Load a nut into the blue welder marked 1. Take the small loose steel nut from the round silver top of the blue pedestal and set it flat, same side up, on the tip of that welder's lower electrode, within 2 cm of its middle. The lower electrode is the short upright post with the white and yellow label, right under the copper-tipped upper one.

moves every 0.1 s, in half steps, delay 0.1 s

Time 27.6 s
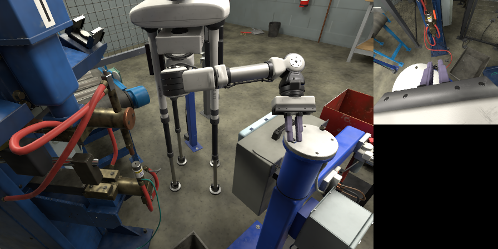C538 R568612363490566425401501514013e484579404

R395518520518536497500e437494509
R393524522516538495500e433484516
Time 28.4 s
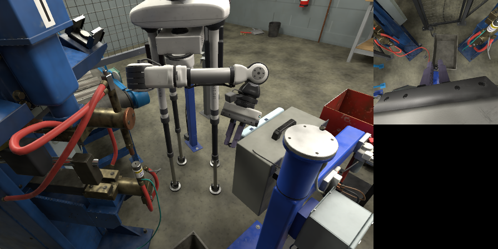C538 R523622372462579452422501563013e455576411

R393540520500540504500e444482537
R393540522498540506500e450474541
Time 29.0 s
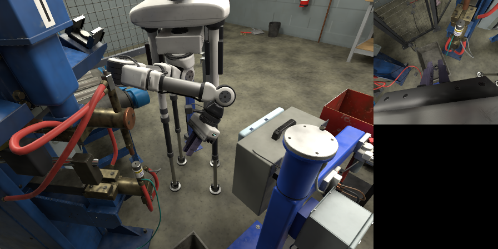C538 R484636379439575473460500592013e434575423

R395534520495534520500
R399532521495532520500
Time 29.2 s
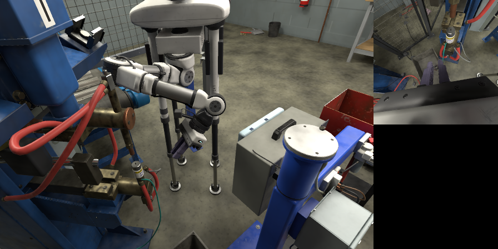C538 R472640381431570480472500596013e431576426

R407528519495528520500
R421522516497522520500
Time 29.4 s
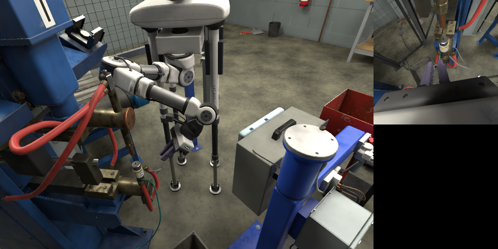C538 R462644383424564487483500599013e428577428

R437516511499516518500
R460512508499510512500
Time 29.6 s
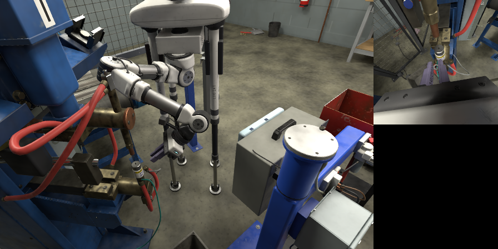C538 R455646385420560492489500599013e427577428

R476506505500506508500
R488502503
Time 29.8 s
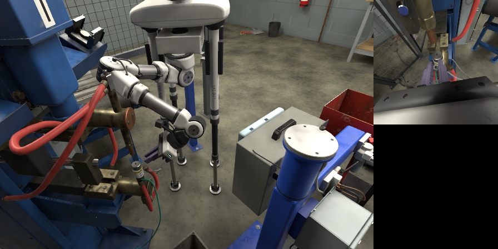C538 R450647386417555495494500600013e427578429

hold
hold
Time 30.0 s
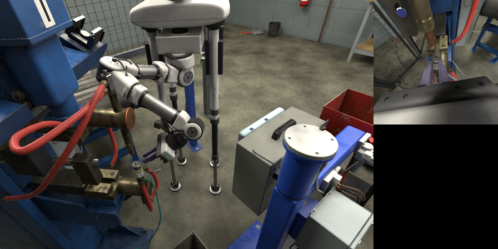C538 R449647386416554496495500600013e426577429

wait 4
R498500500
R494500500
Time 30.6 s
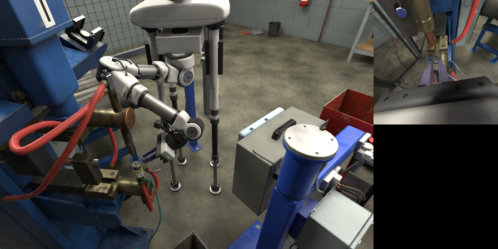C538 R449647386416554496495500600013e426577429

R490500499
R488500499
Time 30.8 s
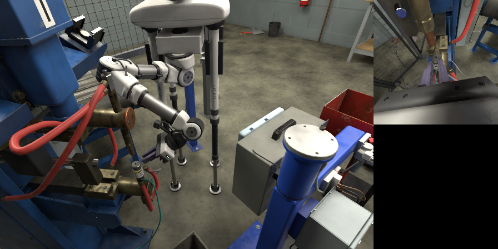C538 R448647386416554496495500600013e426577429

R488500499
R490502499
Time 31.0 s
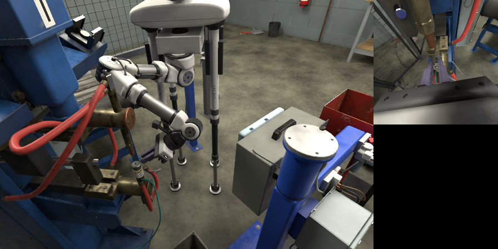C538 R447647386416554496495500600013e425577430

R490502499
R490500501
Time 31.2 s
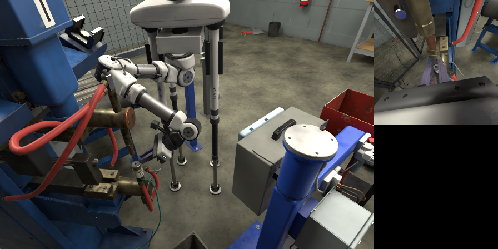C538 R446647386416554496495500600013e425577431

R490500501
R490500499
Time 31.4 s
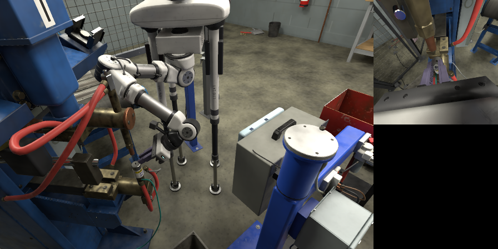C538 R444647386416554496495500600013e424577432

R490500499
R488500499
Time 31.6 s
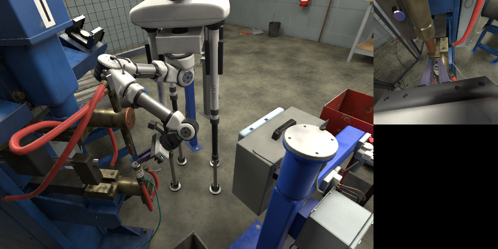C538 R443647386416554496495500600013e424576433

R488500499
R490500499
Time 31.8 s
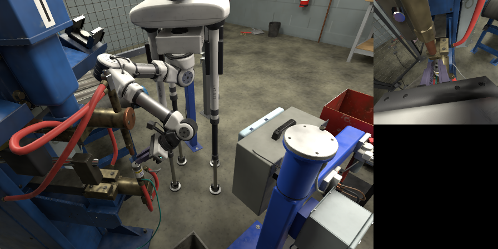C538 R442647386416554496495500600013e423576434

R490502501
R490502501
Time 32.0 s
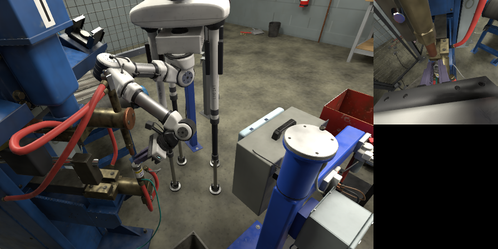C538 R441647386416554496495500600013e422576434

R490500499
R492502500
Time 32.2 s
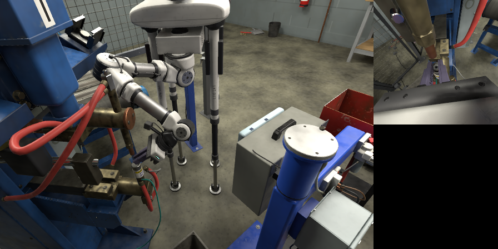C538 R439648386416554496495500600013e422576435

R494504500
R496506500
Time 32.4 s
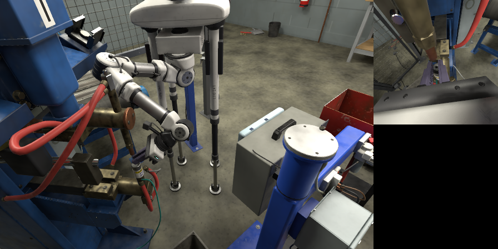C538 R439648386416554496495500600013e422576435

R498506500
R498508500
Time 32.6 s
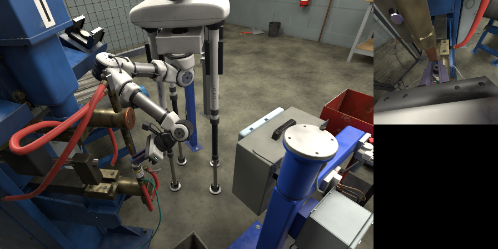C538 R438648386416554496495500600013e422576435

R500508500
R500508500
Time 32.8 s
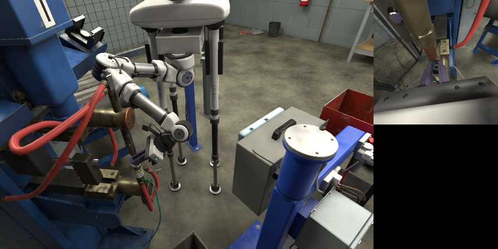C538 R438649386416554496495500600013e421577435

R500506500
R500500500
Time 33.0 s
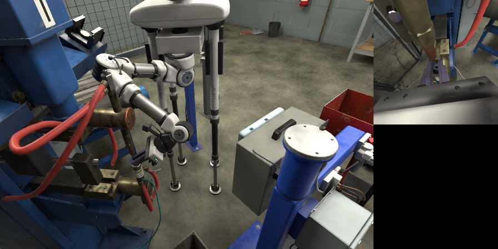C538 R438650386416554496495500600013e422577435

hold
hold
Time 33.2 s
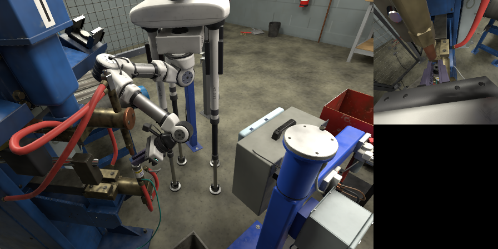C538 R438649386416554496495500600013e421577435

hold
hold
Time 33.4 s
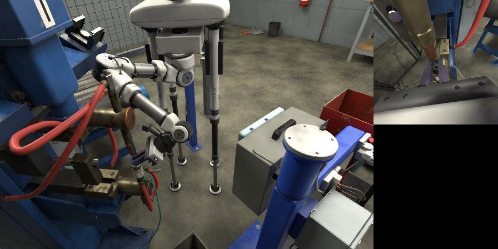C538 R438649386416554496495500600013e421577435

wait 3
R500502500
R500504500
R500506500
R500508500
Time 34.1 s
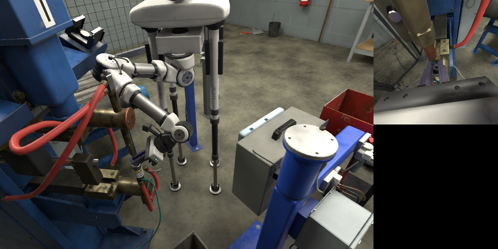C538 R438650386416554496495500600013e422577435

R500500500
hold
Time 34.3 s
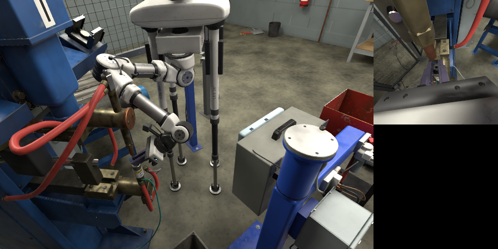C538 R438650386416553496495500600013e422577434

hold
hold
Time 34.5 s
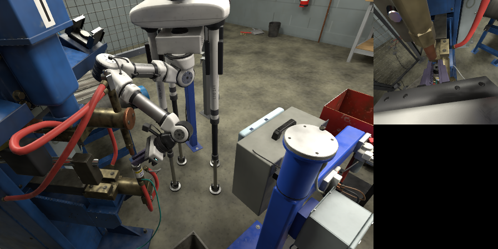C538 R438649386416554496495500600013e421577435

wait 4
R498498500
hold
R498502502
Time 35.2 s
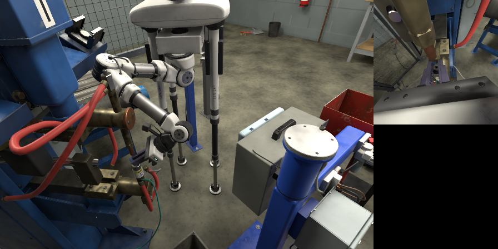C538 R438649386416554496495500600013e421577435

R500504502
R500506500
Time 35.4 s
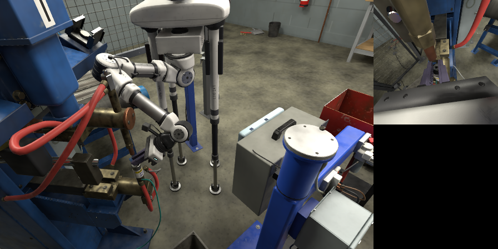C538 R438649386416554496495500600013e421577435

R500506500
R500506500
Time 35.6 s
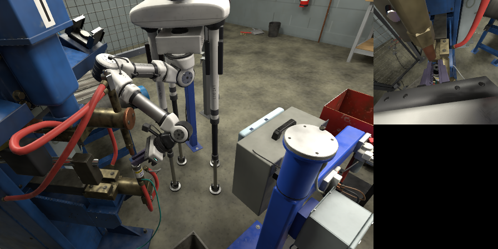C538 R438650386416554496495500600013e421577435

R500506500
R500506500
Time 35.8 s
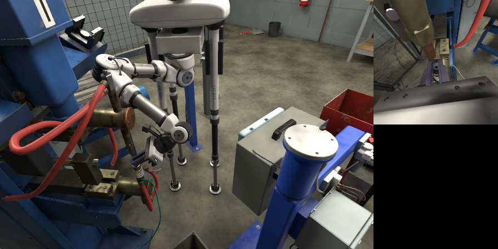C538 R438651386416554496495500600013e421578435

R500506500
R500508500
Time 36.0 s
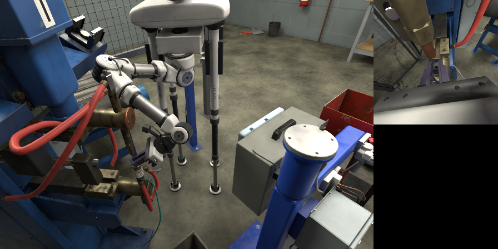C538 R438651386416554496495500600013e421578434

R500500500
hold
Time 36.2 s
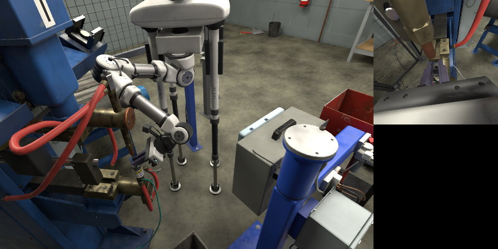C538 R438651386416554496495500600013e421578434

hold
hold
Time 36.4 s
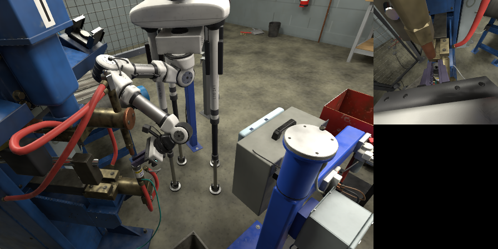C538 R438651386416554496495500600013e421578435

hold
hold
R500500500500500500515
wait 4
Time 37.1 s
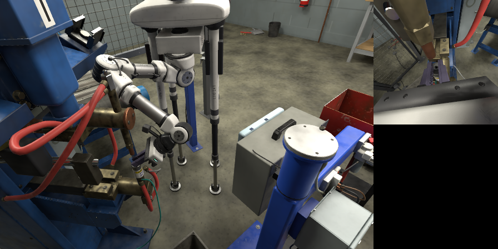C538 R438651386416554496495500600013e421578435

hold
hold
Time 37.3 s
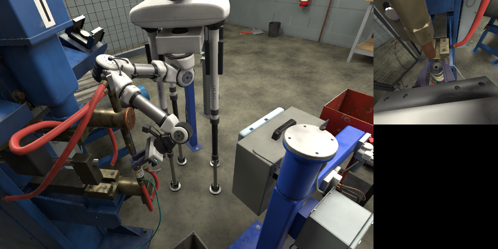C538 R438651386416554496495500600028e421578435

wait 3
R506496500
R512490501
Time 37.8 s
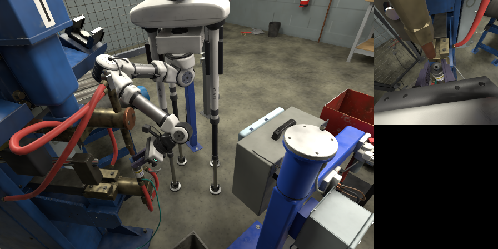C538 R438651386416554496495500600028e421578434

R524484501
R536482502
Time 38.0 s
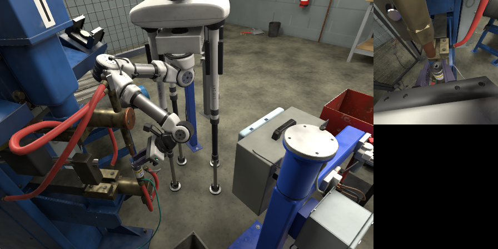C538 R440649386416554496495500600028e422577434

R554482501
R566484502e540490464
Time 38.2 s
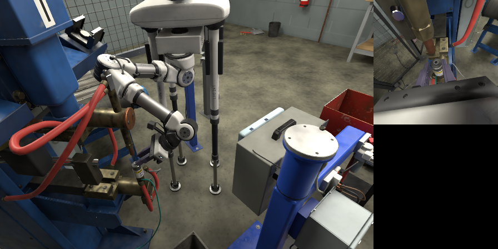C538 R446647386416554496495500600028e425577431

R574486504e554480461
R572490504e558478463
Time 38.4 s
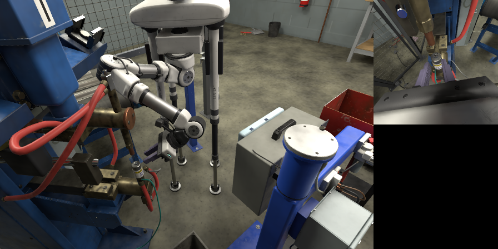C538 R452646386416554496495500600028e428576429

R556494503e546484472
R534498502e531492482
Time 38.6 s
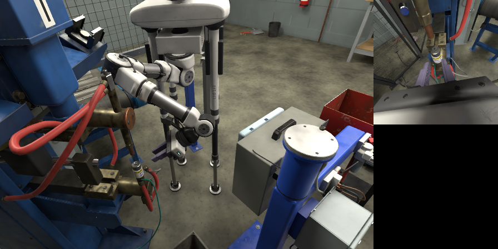C538 R460645387416554495494500600028e434573425

R514500501
R504500500
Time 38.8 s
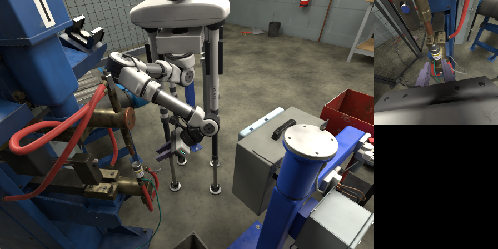C538 R463645387416554496495500600028e438572422

R500500500
hold
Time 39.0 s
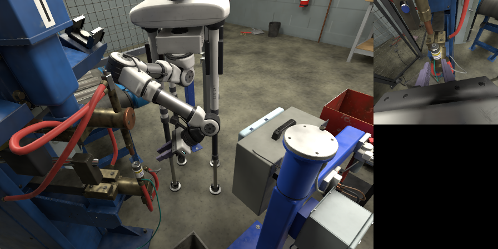C538 R463645387416555496495500600028e438572422

hold
R500500500
